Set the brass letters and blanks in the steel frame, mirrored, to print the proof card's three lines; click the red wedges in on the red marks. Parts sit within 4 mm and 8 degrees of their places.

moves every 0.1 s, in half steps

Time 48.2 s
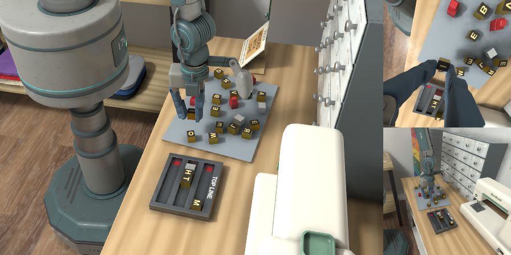C544 R495686448500600500599500486023e469533473

R482498367497508501500
R483496365497508501500
R483496365498508499500
R484496368498508499500
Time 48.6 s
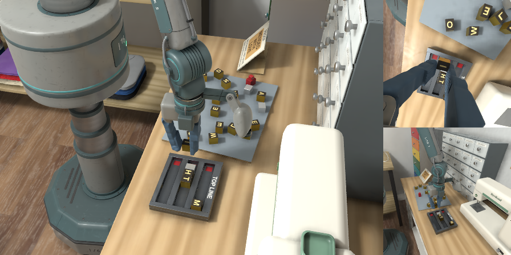C544 R493686419501600501598500480023e461540459

R484500382497506501500
R487504402497506501500
R490512430
R494520455
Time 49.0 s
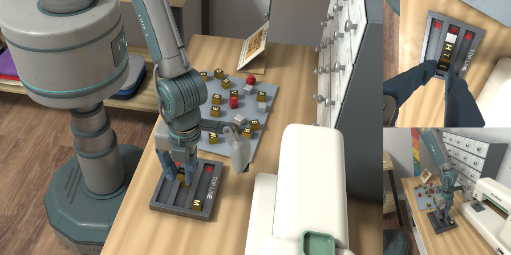C544 R491689401500600501597500476023e457548450

R497528479
R499528494
R499522502
R498512503
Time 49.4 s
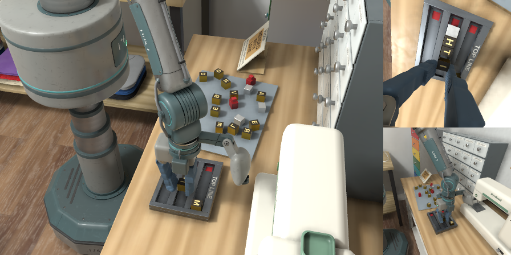C544 R491695399500600500597500476023e458554447

hold
hold
R499498502500502500500
hold
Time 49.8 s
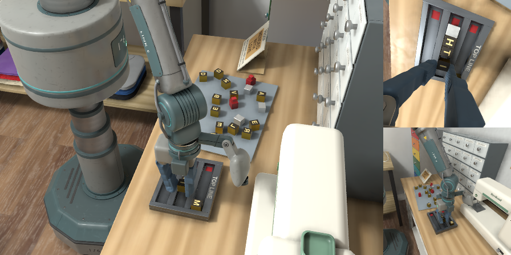C544 R491695399500600500597500476023e458554447

hold
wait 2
R498494503
hold
hold
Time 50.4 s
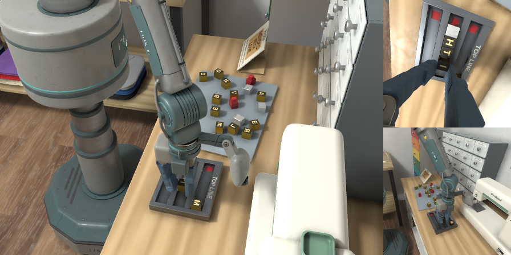C544 R491695399500600500597500476023e458554447

hold
R499498504
R502500508
R500504510
R500506507
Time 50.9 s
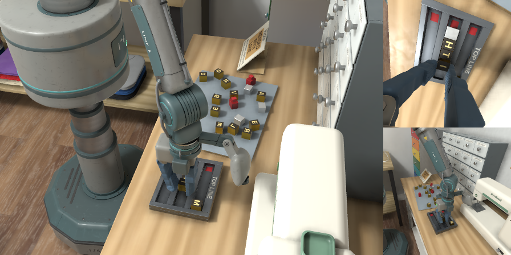C544 R491696400500600500597500476023e459554447

R498506503
R499506502
R499508502
R499508502
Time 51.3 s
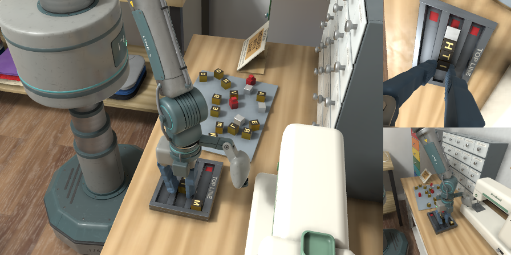C544 R491698400500600500597500476023e459556447

R499506502
hold
hold
R499498502500500500510
R501498503500500500505
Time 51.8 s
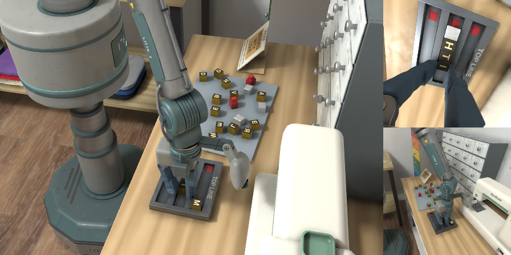C544 R491699400500600500597500476023e459557446

hold
hold
hold
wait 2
R499488502
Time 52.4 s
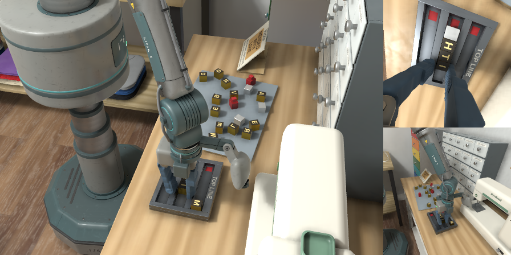C544 R491699400500600500597500476028e459557446

R499478502
R499464502
R499458504500502500500
R501460516500510500500
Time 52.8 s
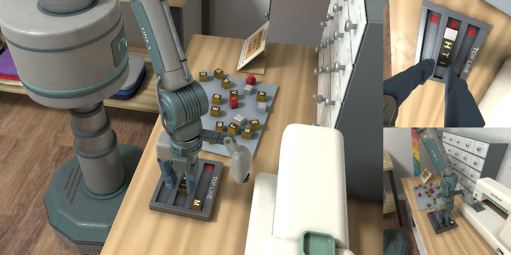C544 R491693400500600500597500475028e458552448

R509468530500522500500
R518482556500542500500
R525492577500562500500
R530498601500580500500
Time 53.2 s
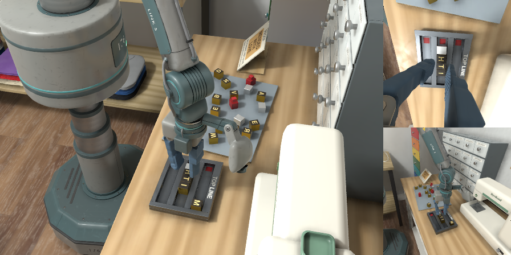C544 R495689411500600500586500449028e461546454

R537498615500592500500
R540498622501598498500
R539500621501598498500
R534504610503590499500
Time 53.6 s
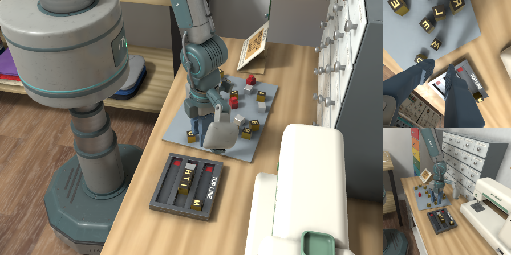C544 R502690435500600499533499406028e469541466

R530508598503578499500
R522510573503560499500
R515510552501540498500
R508508527500520500500
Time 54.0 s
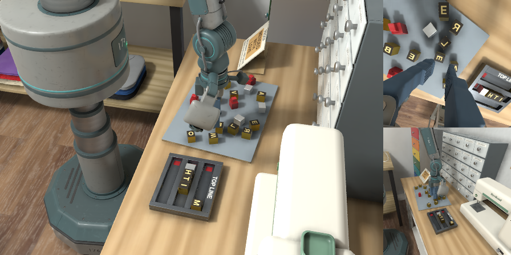C544 R507692451500600499489499401028e476540474

R502504511502508501500
R499500502
hold
hold
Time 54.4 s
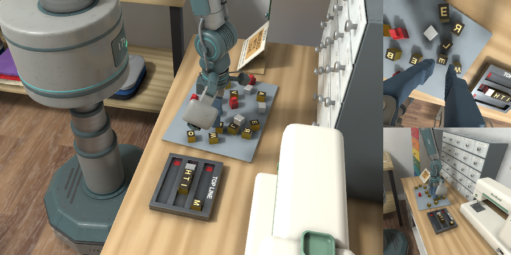C544 R508693452499600500485500401028e477541474

hold
R498510506
R497524508
R495530507
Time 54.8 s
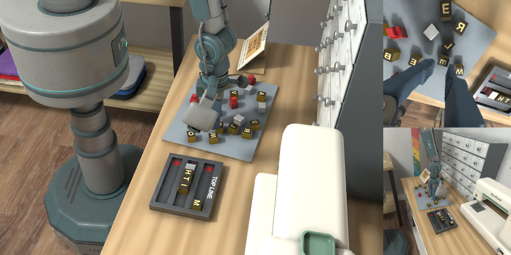C544 R508696453499600500485500401028e478543474

R498524503
R498514503
R499508504
hold
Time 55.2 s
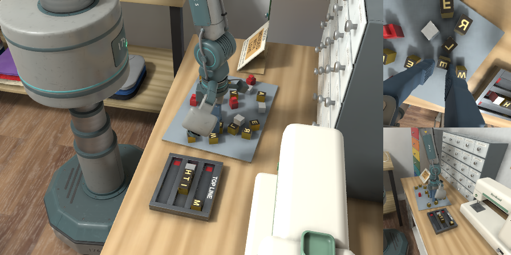C544 R507700453499600500485500401028e479546473

hold
hold
R499496502498498499472
hold
hold
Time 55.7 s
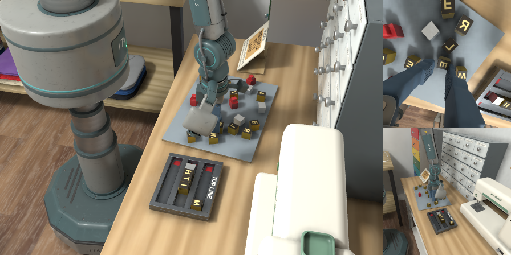C544 R508700453500600499486499401025e480546473

hold
hold
hold
R497486501
R497472501
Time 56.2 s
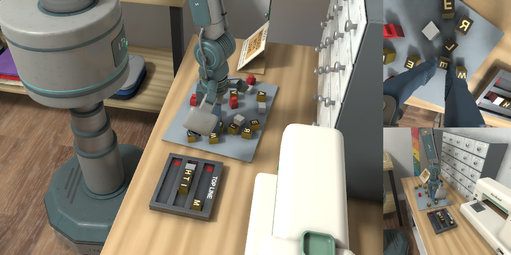C544 R507699453500600499486499401023e479546473

R499454502
R499442502500498500500
R498444496500488500500
R497458491500474500500
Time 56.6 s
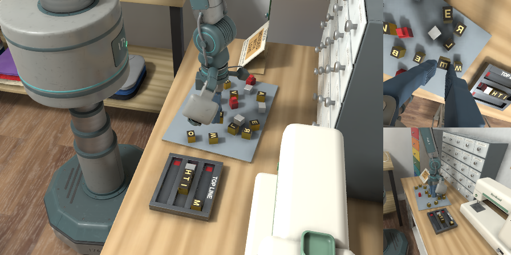C544 R507689453500600499490499401023e475538476

R494478481502450501500
R492490473500428500500
R489496463500408500500
R488496460498394499500
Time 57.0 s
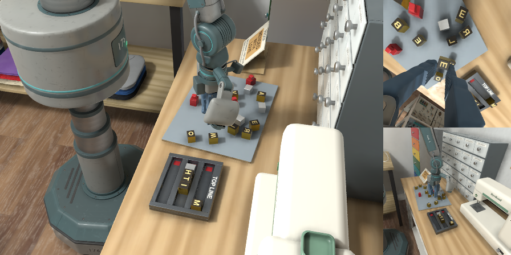C544 R506687447500600500538500407023e472537473

R488496458498386499500
R486496457498386499500
R487498455500386500500
R488498458500386500500
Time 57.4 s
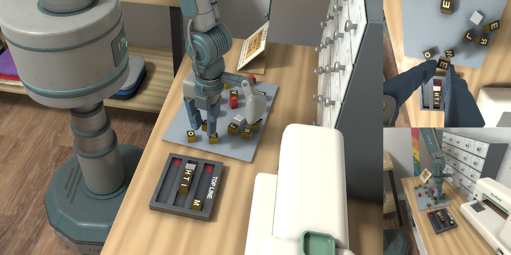C544 R504687438500600500594500465023e469538468

R489496456498386499500
R488496458498384499500
R486496457499384502500
R486496457499384502500
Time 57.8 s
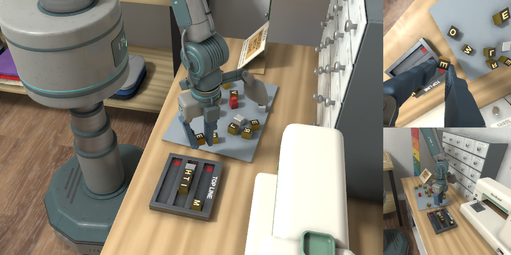C544 R502687428501600500588499547023e467541463

R486496457499386502500
R488496458500386500500
R488496458499384502500
R487496455499384502500
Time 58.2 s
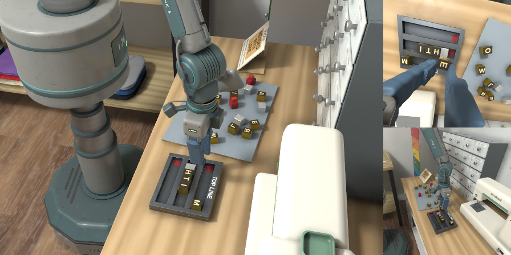C544 R500686419500600501524499597023e464543459

R486498457499384502500
R486498457499386502500
R488496458499386502500
R488496458499388502500
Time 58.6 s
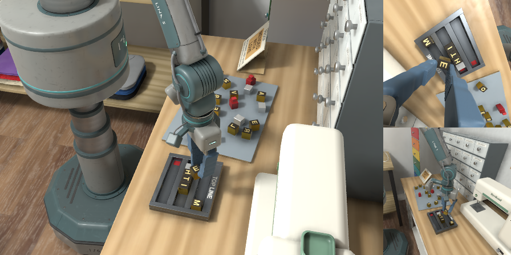C544 R497687409499600501444499583023e462546454

R489500463497398501500
R490502469498414499500
R493510478498438499500
R495520487499460502500
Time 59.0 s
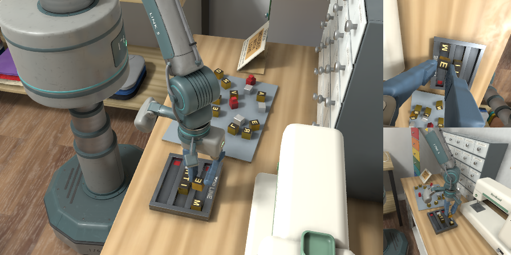C544 R496688402500600501406500533023e460550451

R496528495497480501500
R498528499
R497520501
R499510502500500500500
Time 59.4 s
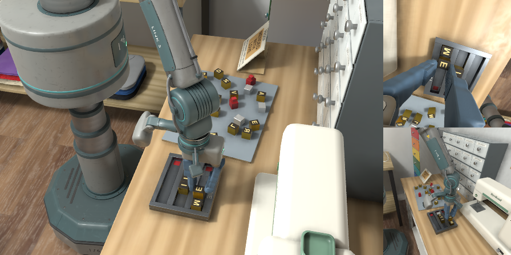C544 R496694401500600500403500525023e461554449

R499504502
hold
hold
hold
R496496502500498500500
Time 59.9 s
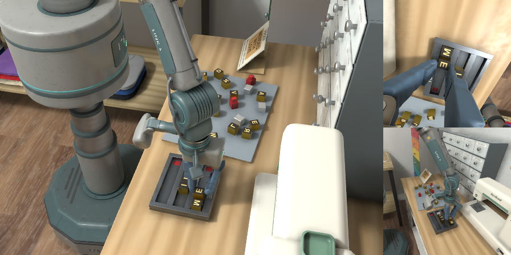C544 R496695401499600500403499525023e461555449

R497500501
R496504499
R497506501
R497506501
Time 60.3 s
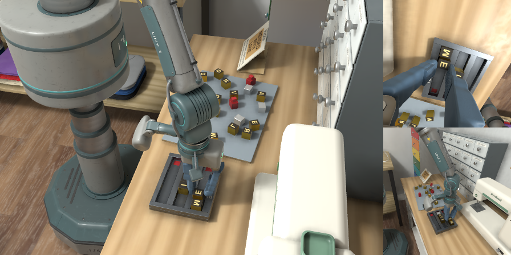C544 R495696401499600500403499524023e461556448

R499506502
R499508502
R499510502
R499506502
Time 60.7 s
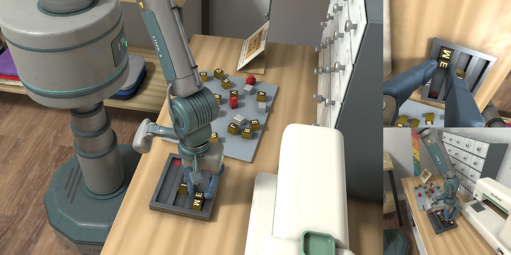C544 R495699400499600500403499524023e462558448

hold
R499496502
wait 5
R497496501498500499510
R497496501498500499505
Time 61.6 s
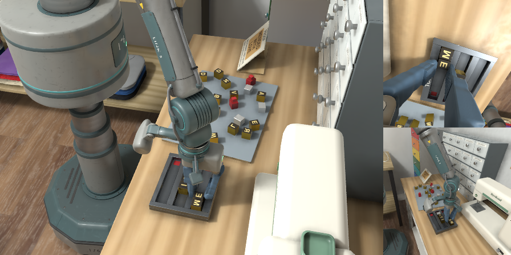C544 R495699400500600500403500524025e462558447

hold
R498498503
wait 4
R499496502
R501488503
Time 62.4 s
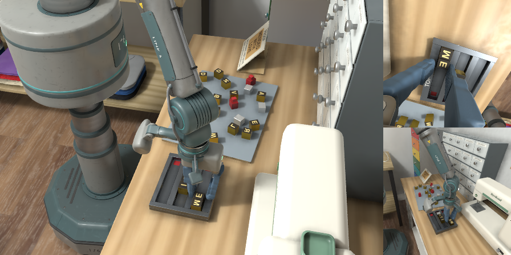C544 R495699400500600500403500524028e462558448

R501478503
R499466502
R498460503
R501460516501502498500
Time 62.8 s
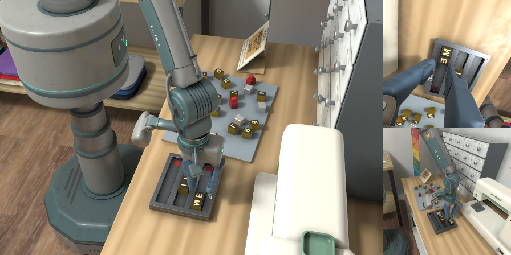C544 R496692401500600499403500524028e461554449

R505470532503506499500
R512482557500512500500
R518492583500516500500
R524496606500518500500
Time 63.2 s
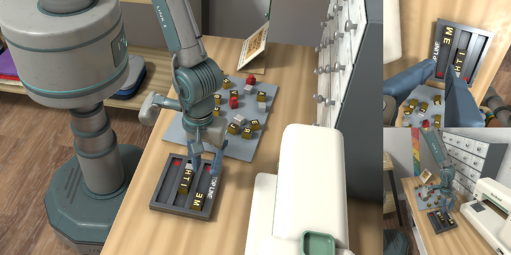C544 R498689414500600500406500533028e463547455

R527498620500522500500
R527498627500524500500
R527498627503524499500
R526498629503524499500
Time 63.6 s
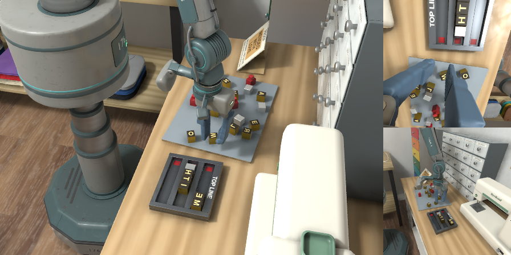C544 R504689440500600499413500549028e470540467

R528498628503524499500
R528496628503524499500
R528496628503524499500
R527498630503522499500
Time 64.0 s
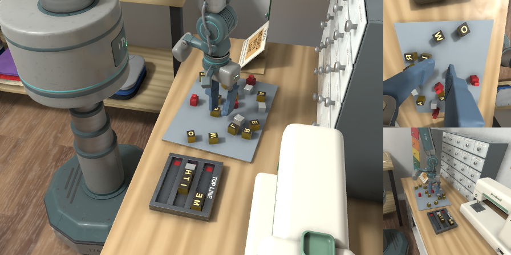C544 R510689467500600499423500563028e478537482

R528498628501522498500
R528498628501524498500
R527500627503524499500
R526504617503522499500
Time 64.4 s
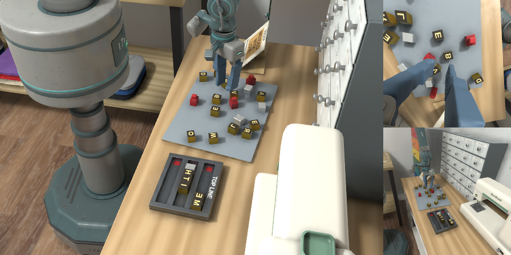C544 R515690493500600499435500576028e485535500

R521510604503518499500
R516512579503514499500
R510512553503510499500
R506508526
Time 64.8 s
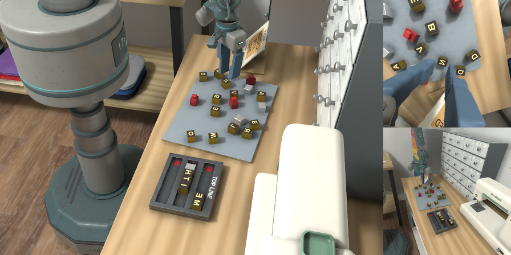C544 R518692508499600500442500582028e489537512

R502504511
hold
hold
R498498499
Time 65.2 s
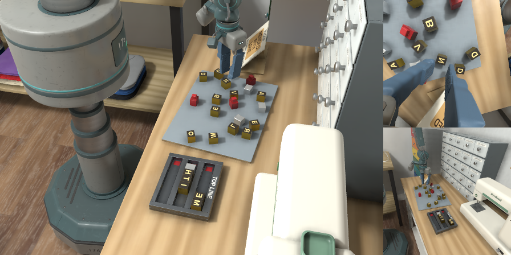C544 R518693508500600500442500582028e489538512

hold
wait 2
R498498499
R498500499
hold
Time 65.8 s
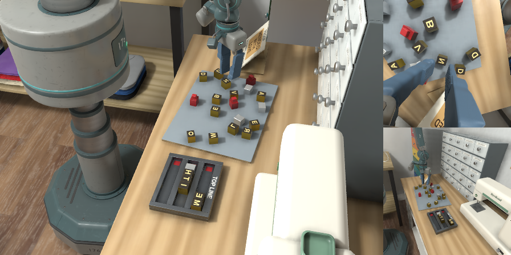C544 R518693508500600500442500582028e489538512

hold
hold
R499500497
R502506497
R502512497
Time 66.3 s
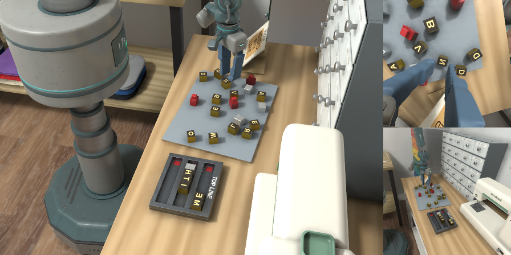C544 R519694508500600500442499582028e490539512

R501518498
R498520499
R497522501
R498516499
